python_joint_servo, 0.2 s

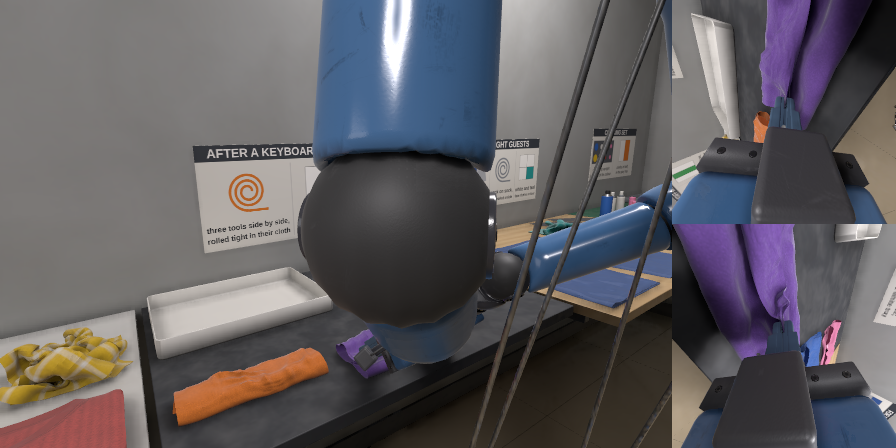R joints -48 -21 88 -54 -45 -13, 370 -82 39, 76 -1 -65, 65 7 75, 3. L joints -54 -23 89 -56 -47 -3, 346 82 37, 76 -1 -65, -65 0 -76, 2. Torso joints 831. Base. Camera -125 424 388, 84 -50 -20, -52 -85 -4
right.servo_j([-0.842, -0.367, 1.537, -0.949, -0.778, -0.221])
right.gripper.move(0.003)
left.servo_j([-0.938, -0.410, 1.555, -0.982, -0.816, -0.053])
left.gripper.move(0.002)
torso.move(0.831)
base.move(0.000, 0.000, 0.000)

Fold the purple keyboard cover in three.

right.servo_j([-0.870, -0.369, 1.518, -0.989, -0.788, -0.168])
right.gripper.move(0.004)
left.servo_j([-0.975, -0.410, 1.535, -1.016, -0.834, 0.005])
left.gripper.move(0.003)
